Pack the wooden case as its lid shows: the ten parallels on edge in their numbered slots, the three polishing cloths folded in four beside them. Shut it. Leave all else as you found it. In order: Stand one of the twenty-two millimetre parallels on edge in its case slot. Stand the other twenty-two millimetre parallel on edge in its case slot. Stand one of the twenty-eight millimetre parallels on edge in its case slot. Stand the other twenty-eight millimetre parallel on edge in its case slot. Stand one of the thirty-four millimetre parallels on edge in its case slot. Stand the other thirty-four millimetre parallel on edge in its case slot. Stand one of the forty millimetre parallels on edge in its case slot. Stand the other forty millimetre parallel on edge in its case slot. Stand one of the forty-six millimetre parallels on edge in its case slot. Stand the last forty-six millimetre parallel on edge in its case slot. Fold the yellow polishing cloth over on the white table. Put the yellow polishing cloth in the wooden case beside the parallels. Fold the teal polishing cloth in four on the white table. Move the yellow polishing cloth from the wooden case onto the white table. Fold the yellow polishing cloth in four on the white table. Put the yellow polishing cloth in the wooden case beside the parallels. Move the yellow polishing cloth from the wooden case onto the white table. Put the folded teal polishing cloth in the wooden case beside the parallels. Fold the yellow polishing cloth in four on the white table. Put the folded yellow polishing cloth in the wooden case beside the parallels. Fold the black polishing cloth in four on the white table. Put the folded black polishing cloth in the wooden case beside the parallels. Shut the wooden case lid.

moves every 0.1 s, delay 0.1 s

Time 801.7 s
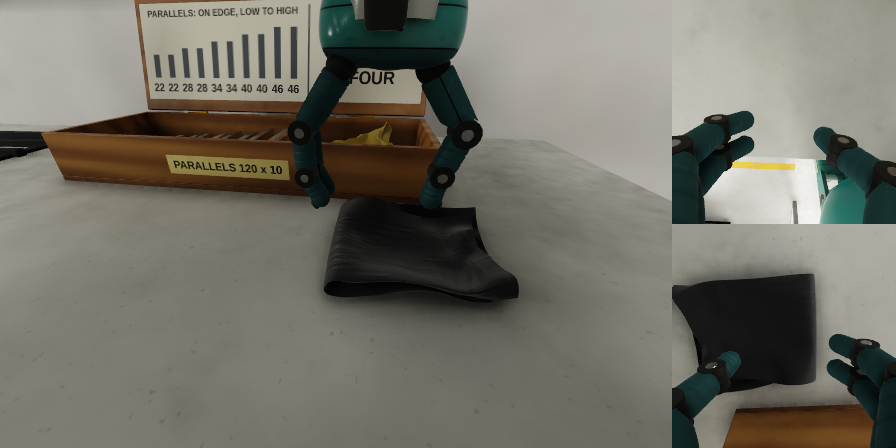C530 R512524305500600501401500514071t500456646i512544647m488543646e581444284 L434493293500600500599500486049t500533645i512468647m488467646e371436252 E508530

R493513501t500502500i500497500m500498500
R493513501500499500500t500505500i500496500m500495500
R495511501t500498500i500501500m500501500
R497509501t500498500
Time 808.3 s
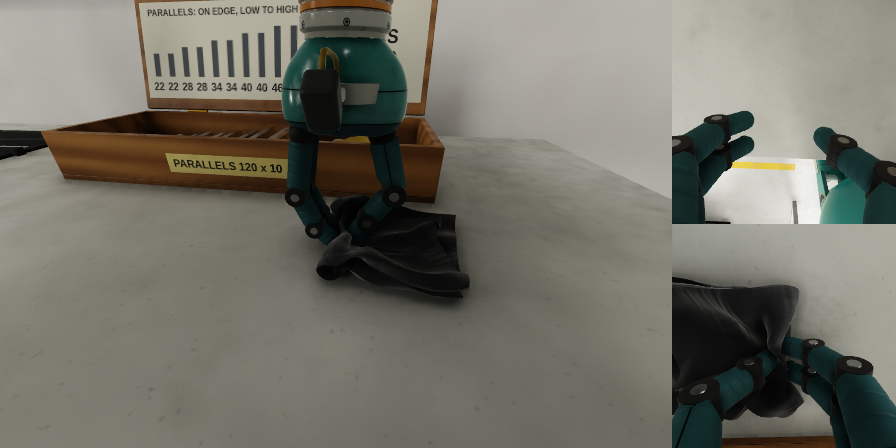C530 R505534307500600501401500512001t500487646i512505647m488504647e572450288 L434493293500600500599500486049t500533645i512468647m488467646e371436252 E508530

R501497500
R501494500
R501492500
R502490500
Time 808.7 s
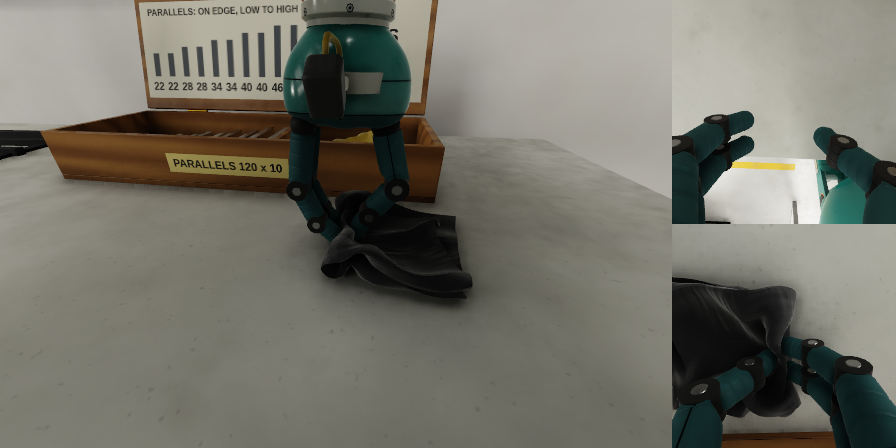C530 R505532306500600501401500512000t500487645i512504647m488504647e573450288 L434493293500600500599500486049t500533645i512468647m488467646e371436252 E508530

R502489499
R503488499
R505487499
R506485499
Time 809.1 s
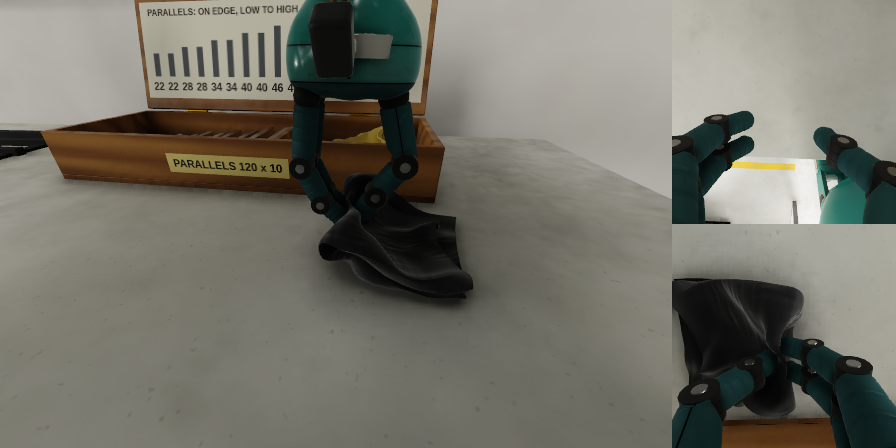C530 R507527306500600501401500512000t500487645i512504646m488504647e575447287 L434493293500600500599500486049t500533645i512468647m488467646e371436252 E508530

R507485499e506489496
R508484500e508488495
R509483499e509490495
R510482498e511490494
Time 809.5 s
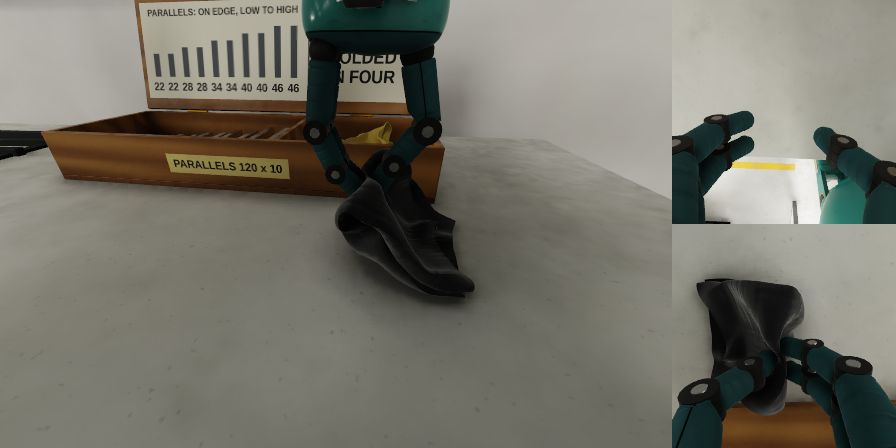C530 R510520306500600501401499512000t500487645i512504646m488504647e578443285 L434493293500600500599500486049t500533645i512468647m488467646e371436252 E508530

R511482499e510490494
R512482499e511489493
R512482498
R511480499
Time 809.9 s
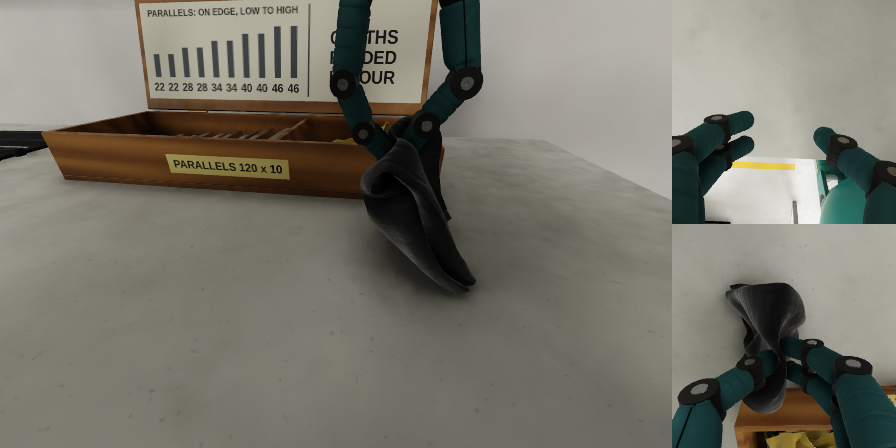C530 R515512305500600500401499512000t500487645i512504646m488504647e583438282 L434493293500600500599500486049t500533645i512468647m488467646e371436252 E508530

R510481499
R509481499499501500500
R508481498
R508483499500501499500
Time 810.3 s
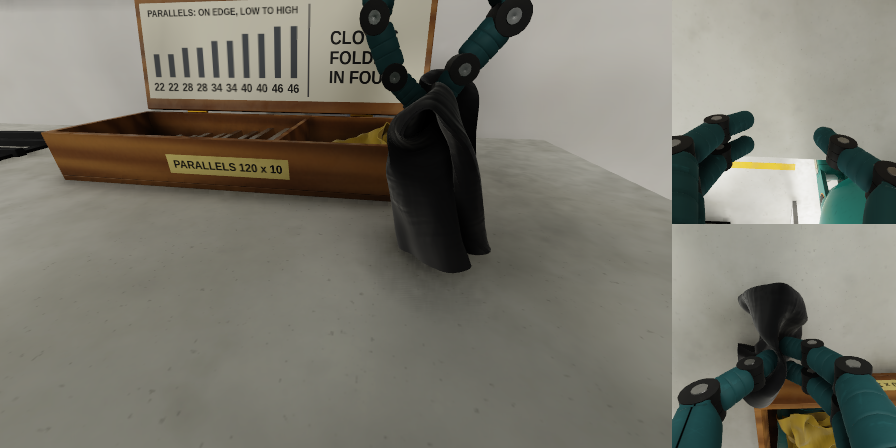C530 R519504305499600500401499513000t500487645i512504646m488504647e588434279 L434493293500600500599500486049t500533645i512468647m488467646e371436252 E508530

R506487499
R504492500
R502495500
hold
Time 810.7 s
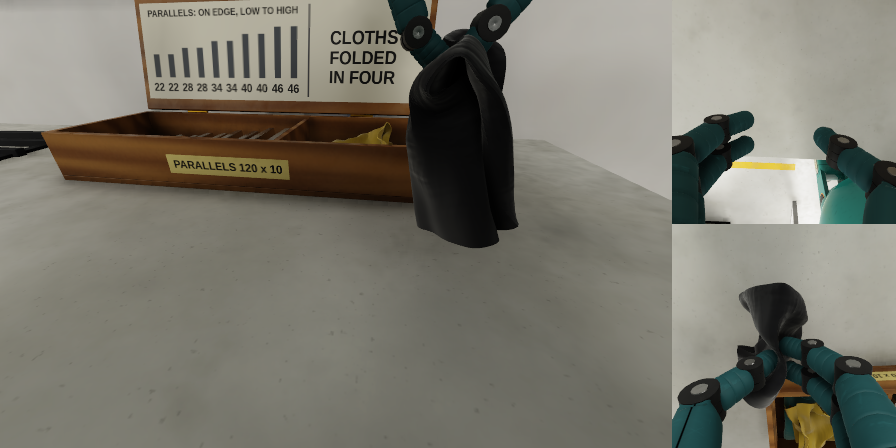C530 R521499304500600500401500514000t500487645i512504646m488504647e590432277 L434493293500600500599500486049t500533645i512468647m488467646e371436252 E508530

hold
hold
hold
hold
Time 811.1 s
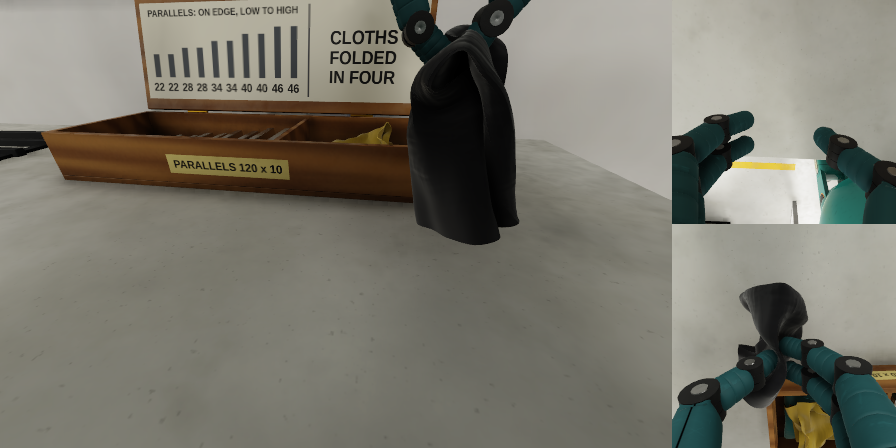C530 R521498304500600500401500514000t500487645i512504646m488504647e590431277 L434493293500600500599500486049t500533645i512468647m488467646e371436252 E508530

hold
hold
R501500500 B500501500
R502500500
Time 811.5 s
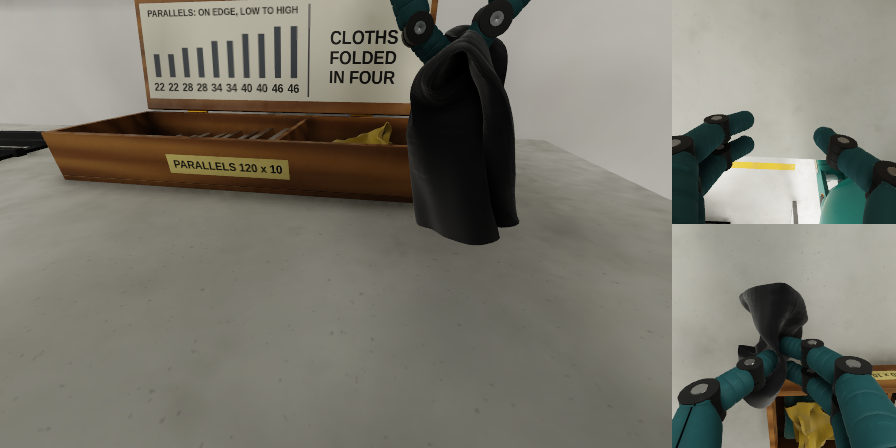C530 R521498304500600500401500514000t500487645i512504646m488504647e590431277 L434493293500600500599500486049t500533645i512468647m488467646e371436252 E508530

R502500500 B500502500
R503500499 B500504500
R504500499 B500505500
R505500500 B500505500
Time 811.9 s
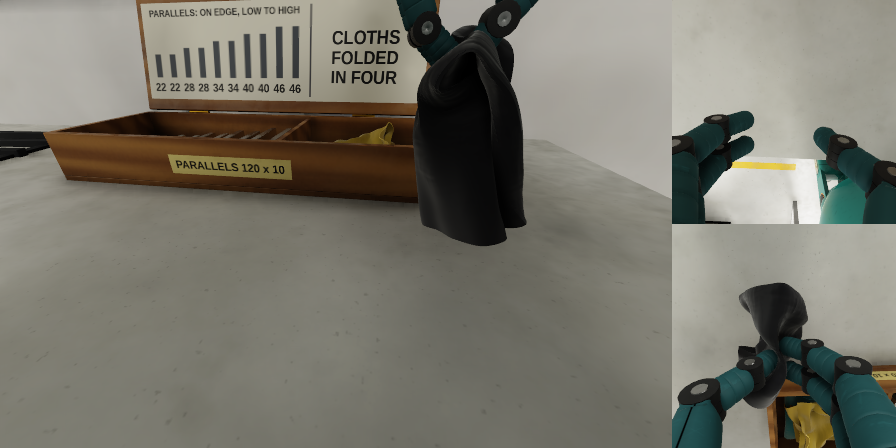C530 R522498304500600500401500514000t500487645i512504646m488504647e591432276 L434493293500600500599500486049t500533645i512468647m488467646e371436252 E508530

R506500500 B500506500
R508500499e508497495 B500507500
R508500498e507497495 B500508500
R508500498500500500500e509499495 B500509500
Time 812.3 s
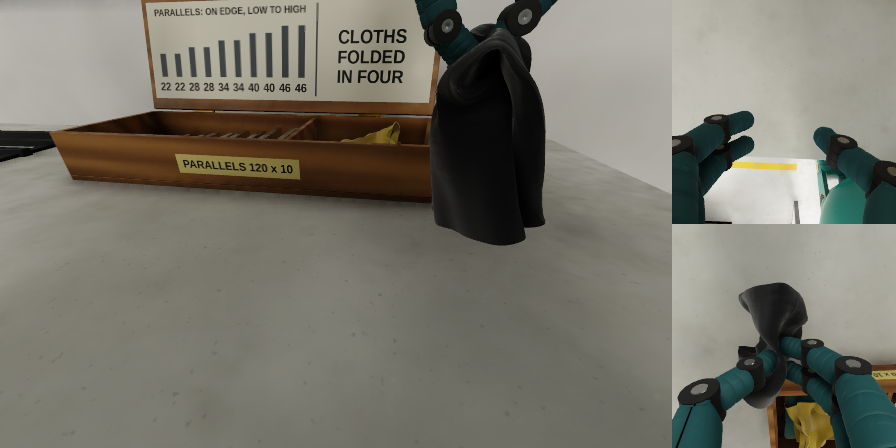C530 R522497305500600500401500513000t500487645i512504646m488504647e590430277 L430492293500600500599500487049t500533645i512468647m488467646e368435252 E508530

R509499499 B501510500
R510501499 B501510500
R510499499 B500511500
R512500498 B500512500
